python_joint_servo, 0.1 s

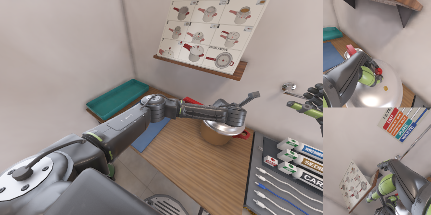R joints 16 27 10 143 32 -54 102, 457 -206 474, 59 79 16, 79 -61 10, 96, tips 15 -12 123, 21 106 124, 4 106 125, -13 107 122, -28 104 102. L joints 77 -1 -86 75 19 -84 145, 626 -103 232, 56 -46 -69, -64 -77 -1, 12, tips 15 -27 125, 15 -65 126, 7 -43 74, -10 -40 66, -22 -39 60. Torso joints 452. Base. Head 26 44. Camera 97 34 645, 65 32 -69, 44 -90 0
right.servo_j([0.274, 0.464, 0.171, 2.496, 0.563, -0.949, 1.777])
right.gripper.move(0.096)
right.move_thumb(0.015, -0.012, 0.123)
right.move_index(0.021, 0.106, 0.124)
right.move_middle(0.004, 0.106, 0.125)
right.move_ring(-0.013, 0.107, 0.122)
right.move_little(-0.028, 0.104, 0.102)
left.servo_j([1.337, -0.017, -1.501, 1.315, 0.337, -1.462, 2.531])
left.gripper.move(0.012)
left.move_thumb(0.015, -0.027, 0.125)
left.move_index(0.015, -0.065, 0.126)
left.move_middle(0.007, -0.043, 0.074)
left.move_ring(-0.010, -0.040, 0.066)
left.move_little(-0.022, -0.039, 0.060)
torso.move(0.452)
base.move(0.000, 0.000, 0.000)
head.move(0.451, 0.762)

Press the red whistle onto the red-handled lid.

left.gripper.move(0.000)
left.move_thumb(0.015, -0.033, 0.124)
left.move_index(0.015, -0.057, 0.124)
left.move_ring(-0.010, -0.040, 0.065)
left.move_little(-0.022, -0.039, 0.059)
